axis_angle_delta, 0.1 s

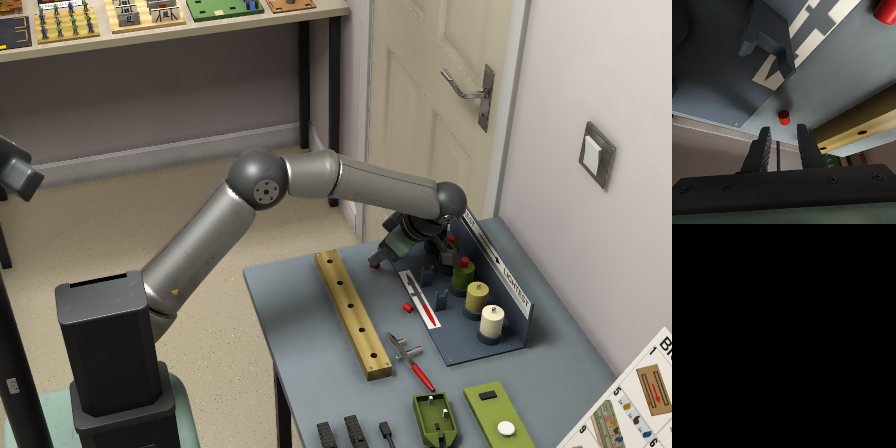R 194 -531 39, 43 38 -82, -66 75 0, 30. Base. Camera -1084 -27 1241, 74 -24 -63, -30 -95 1

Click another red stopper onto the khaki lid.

position: 0.0 0.1 -1.1; rotation: 0.02 0.00 1.00 0.7
base: 0.0 0.0 0.0
